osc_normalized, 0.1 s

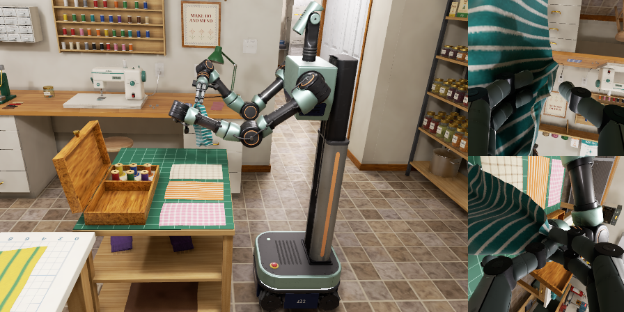R 557 29 1127, 9 85 -52, -14 53 84, 0, tips 0 3 142, 12 11 145, -12 8 144. L 593 22 1046, -16 -89 -42, 99 -13 -9, 28, tips 0 23 145, 12 -22 147, -12 -22 147. Base. Camera 481 1706 1582, -5 -92 -40, -100 4 3

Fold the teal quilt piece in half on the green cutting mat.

[0.000, 0.000, 0.000, 0.000, 0.000, 0.000, 1.00, 0.000, 0.000, 0.000, 0.000, 0.000, 0.000, 0.000, 0.000, 0.000, 0.000, 0.000, 0.000, 0.000, 0.000, 0.000, 0.56, 0.000, 0.000, 0.000, 0.000, 0.000, 0.000, 0.000, 0.000, 0.000, 0.000, 0.000, 0.000]
